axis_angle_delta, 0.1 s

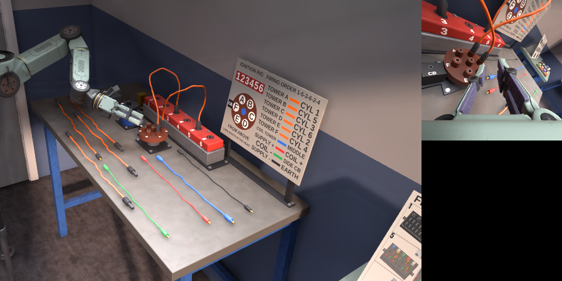R 646 -387 129, 69 -65 -31, -39 -70 60, 23. Base. Camera 76 -1790 909, 47 73 -50, 86 -51 7

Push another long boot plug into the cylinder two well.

position: -0.8 -0.3 -0.4; rotation: -0.11 0.77 0.63 16.3
base: 0.0 0.0 0.0
